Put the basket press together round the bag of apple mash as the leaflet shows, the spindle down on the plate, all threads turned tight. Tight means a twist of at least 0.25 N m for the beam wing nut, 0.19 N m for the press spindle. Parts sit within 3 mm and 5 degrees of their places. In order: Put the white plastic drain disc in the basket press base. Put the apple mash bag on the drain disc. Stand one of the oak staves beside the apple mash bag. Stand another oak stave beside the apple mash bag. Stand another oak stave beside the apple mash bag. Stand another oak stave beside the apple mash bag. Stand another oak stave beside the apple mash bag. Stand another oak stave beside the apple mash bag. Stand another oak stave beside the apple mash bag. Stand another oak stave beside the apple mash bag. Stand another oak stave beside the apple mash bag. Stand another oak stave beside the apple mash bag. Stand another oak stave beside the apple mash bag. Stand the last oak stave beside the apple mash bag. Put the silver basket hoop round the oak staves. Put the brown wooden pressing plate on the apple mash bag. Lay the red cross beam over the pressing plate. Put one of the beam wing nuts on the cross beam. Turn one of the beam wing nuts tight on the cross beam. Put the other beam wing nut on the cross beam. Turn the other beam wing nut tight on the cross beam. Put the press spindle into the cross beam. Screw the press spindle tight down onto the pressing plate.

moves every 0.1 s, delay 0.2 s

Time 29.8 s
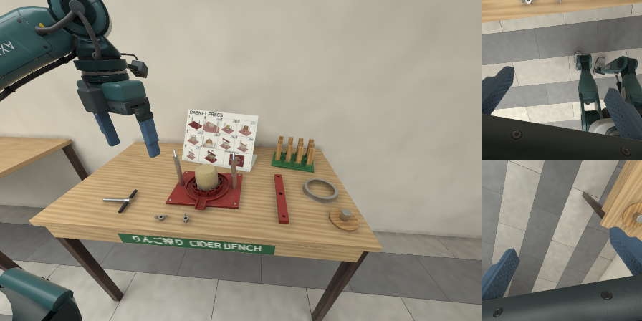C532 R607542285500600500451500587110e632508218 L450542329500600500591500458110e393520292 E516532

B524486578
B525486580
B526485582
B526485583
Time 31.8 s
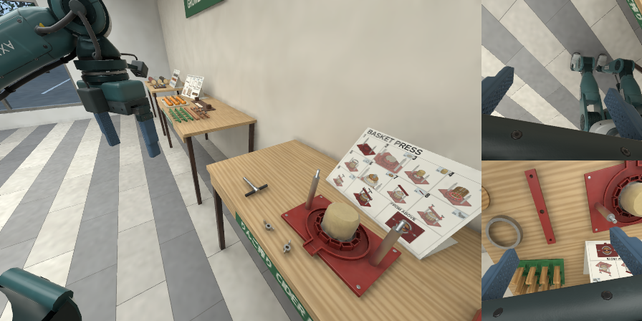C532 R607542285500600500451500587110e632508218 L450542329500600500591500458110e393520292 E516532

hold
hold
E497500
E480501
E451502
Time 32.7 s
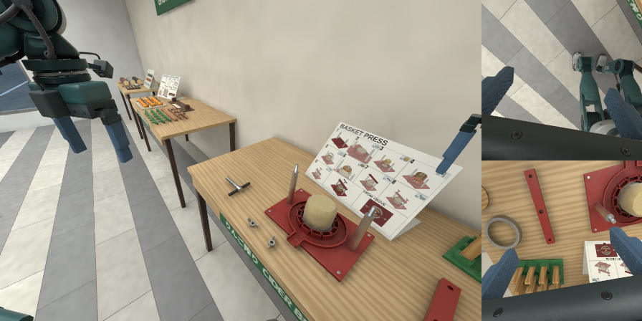C533 R591542306500600500433500574110e631508247 L428542314500600500598500480110e381520265 E503533

E384504
E413503
hold
hold
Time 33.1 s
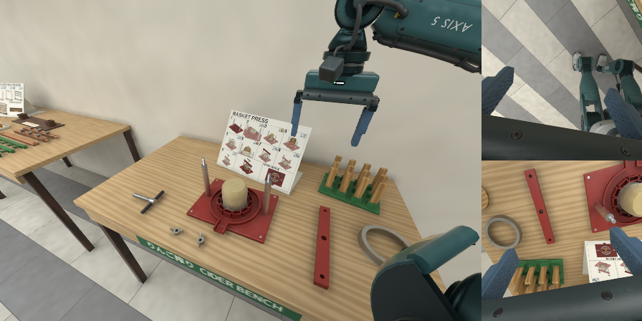C534 R533541340500600500403500525110e599507312 L393541257500600500593500537110e380520190 E469534

hold
hold
hold
hold
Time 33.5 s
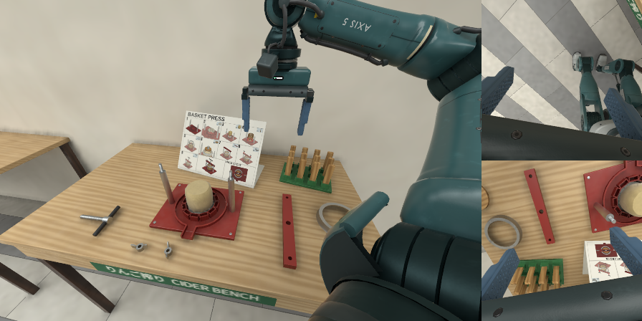C534 R524541342500600500402500517110e592507319 L391541248500600500590500544110e383520181 E465534

hold
R505506510499507500460e502510504
R510513521498516500460e504516506
R513519529498524501460
R515520532498529502460
R515520531497532502460
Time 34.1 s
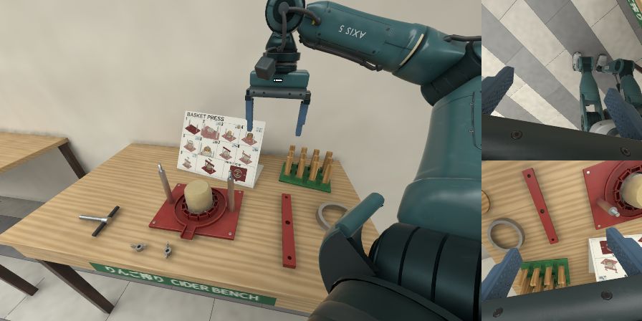C534 R526545348500600498405500532093e593512321 L391541248500600500590500544110e383520181 E465534

R514518529497532502460
R512518528498532502468
R511516527499532503500
R511516526499533503500
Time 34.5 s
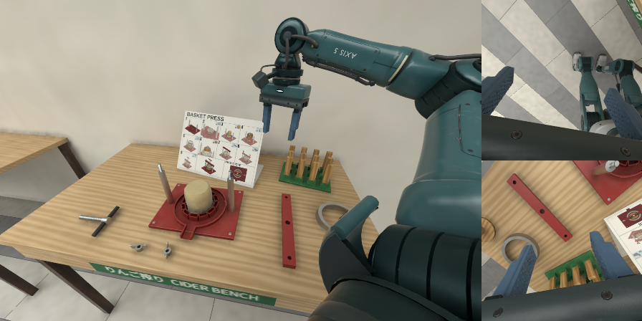C534 R533553361495600495431501572057e595517322 L391541248500600500590500544110e383520181 E465534

R511515526499533503500
R510515525499532503500
R510515525500532503500e503513502
R510514525501532504500e504512501
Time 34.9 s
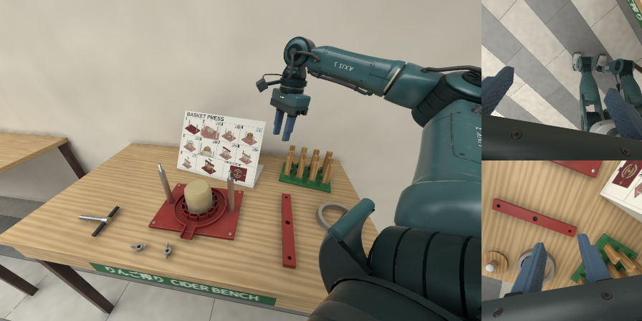C534 R538561374488599497479501598039e596521323 L391541248500600500590500544110e383520181 E465534

R510514524501532504500e503510501
R510514524501533503500e502509501
R511514525501533503500
R511514525502532503500
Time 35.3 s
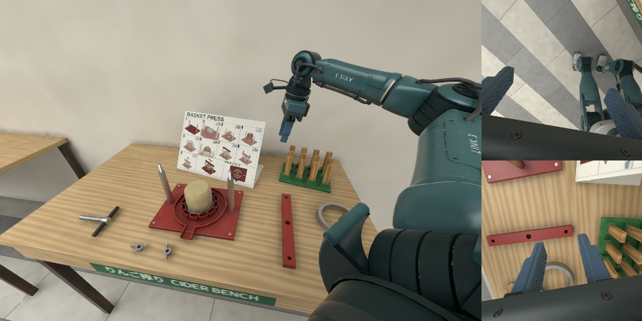C534 R542567383484599503522500598039e597526324 L391541248500600500590500544110e383520181 E465534

R511514525503532503500
R511514526503532503500
R512515527503532503500
R512515527503533502500
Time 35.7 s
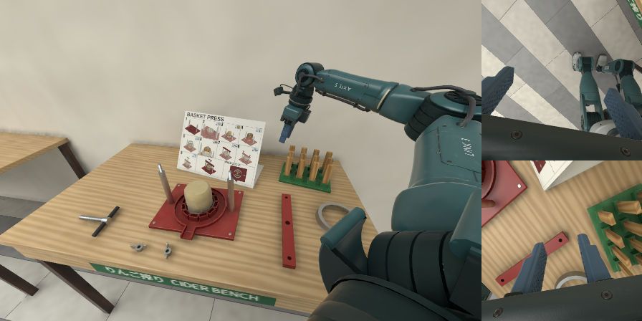C534 R547574395484597515570500572039e596528324 L391541248500600500590500544110e383520181 E465534

R513516527503533501500
R514516528503532501500
R515517529504532501500
R516519531504533501500
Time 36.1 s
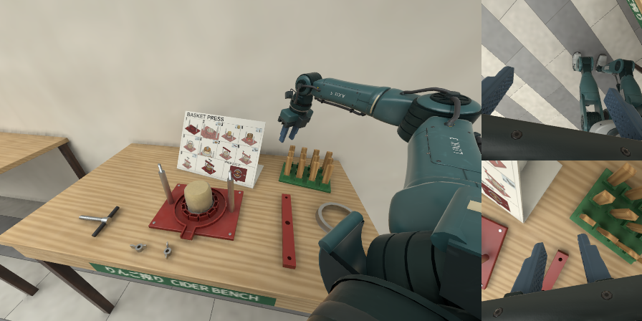C534 R552580406490597524593500536039e593528327 L391541248500600500590500544110e383520181 E465534

R517521532504533500500
R518525534504531500500
R517528532503528499500
R512526522502518499500
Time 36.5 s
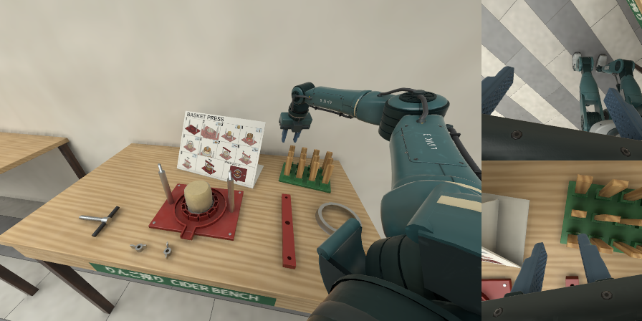C534 R560588419504595531599500488039e582530333 L391541248500600500590500544110e383520181 E465534

R505521511502508500500
R502512504501503500500
hold
hold
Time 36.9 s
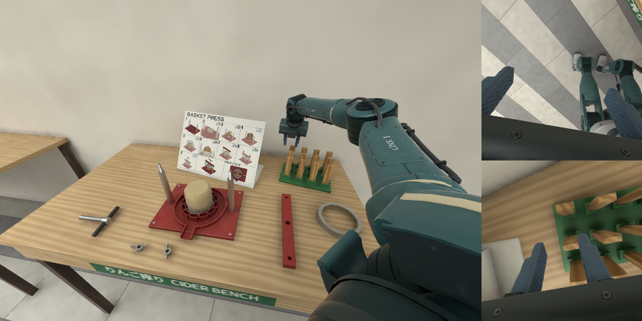C534 R564598427511594532594500466039e573535337 L391541248500600500590500544110e383520181 E465534

hold
R504505497
R507510494
R506514495
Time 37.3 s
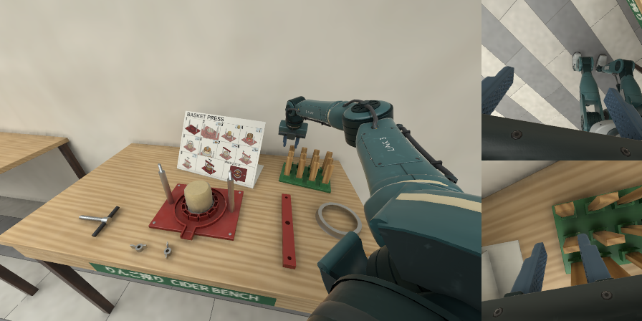C534 R564599427512594532594500466039e574535337 L391541248500600500590500544110e383520181 E465534

R502516497
R501516499
R500513500
R500508500
